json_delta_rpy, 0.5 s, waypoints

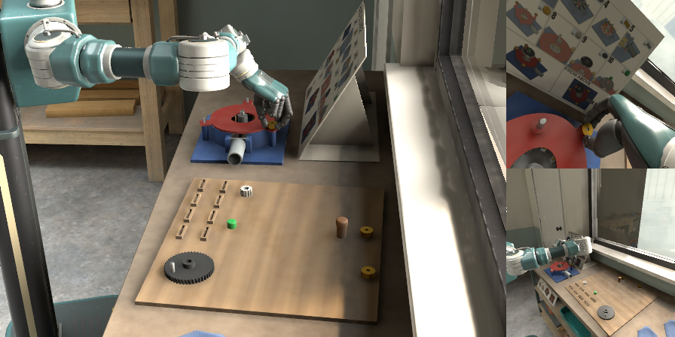R 541 -79 74, 0 2 -100, 91 -41 -1, 16, tips 10 30 124, 23 61 125, 6 61 125, -10 43 56, -22 42 51. Base. Camera 153 -1812 906, 17 86 -47, 98 -21 -3

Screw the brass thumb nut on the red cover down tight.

{"arm": {"position": {"x": -0.8, "y": 1.9, "z": -0.4}, "rotation": {"roll": -0.9, "pitch": 0.6, "yaw": -56.7}, "grip": 0.01, "thumb": {"thumb_x": 14.4, "thumb_y": 20.4, "thumb_z": -7.1}, "index": {"index_x": -2.0, "index_y": -9.8, "index_z": -3.4}, "middle": {"middle_x": -0.4, "middle_y": -7.9, "middle_z": -3.6}, "ring": {"ring_x": 0.0, "ring_y": -0.2, "ring_z": -0.7}, "little": {"little_x": 0.4, "little_y": 0.0, "little_z": -0.1}}, "base": {"forward": -0.2, "left": 0.9, "turn_left": 0.0}}
